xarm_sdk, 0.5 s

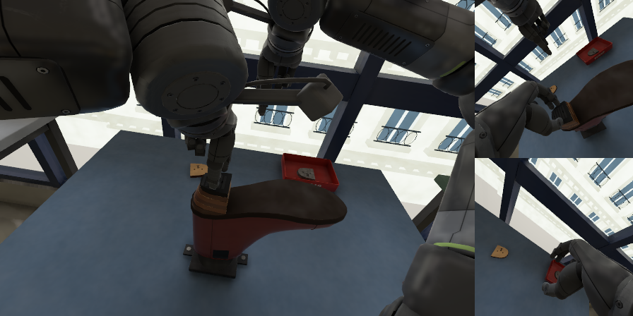R 471 -380 294, 0 0 -100, 74 -67 0, 54, tips 15 12 124, 24 82 126, 6 81 125, -10 40 66, -21 39 59. L 369 -203 252, 0 0 -100, -75 66 0, 25, tips 15 -26 125, 24 -66 126, 6 -66 126, -10 -40 66, -21 -39 59. Base. Camera 158 -57 483, 59 -52 -62, -59 -80 11
right.set_servo_cartesian([471.4, -379.7, 293.9, 180.0, 0.0, 47.8])
right.set_gripper_position(479)
right.move_thumb(15.0, 12.2, 124.2)
right.move_index(23.9, 81.6, 125.7)
right.move_middle(6.2, 81.0, 124.8)
right.move_ring(-9.6, 40.5, 65.6)
right.move_little(-21.3, 39.1, 59.2)
left.set_servo_cartesian([368.8, -202.8, 252.3, 179.9, 0.2, -131.5])
left.set_gripper_position(220)
left.move_thumb(14.7, -26.2, 124.6)
left.move_index(24.2, -65.8, 125.7)
left.move_middle(6.3, -66.2, 125.6)
left.move_ring(-9.7, -39.7, 65.7)
left.move_little(-21.1, -39.0, 59.4)
base.move(0.0, 0.0, 0.0)

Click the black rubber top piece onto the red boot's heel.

right.set_servo_cartesian([471.2, -379.7, 294.0, 180.0, 0.0, 47.8])
right.set_gripper_position(482)
right.move_thumb(15.2, 11.6, 124.2)
right.move_index(23.9, 81.8, 125.7)
right.move_ring(-9.6, 40.5, 65.7)
right.move_little(-21.0, 39.3, 58.6)
left.set_servo_cartesian([368.1, -202.7, 248.3, 180.0, 0.2, -131.6])
left.set_gripper_position(129)
left.move_thumb(15.9, -34.4, 122.9)
left.move_index(23.4, -60.9, 124.0)
left.move_middle(6.3, -60.9, 123.9)
left.move_ring(-9.7, -39.9, 64.5)
left.move_little(-21.1, -39.0, 58.3)
base.move(-0.1, 0.1, 0.0)
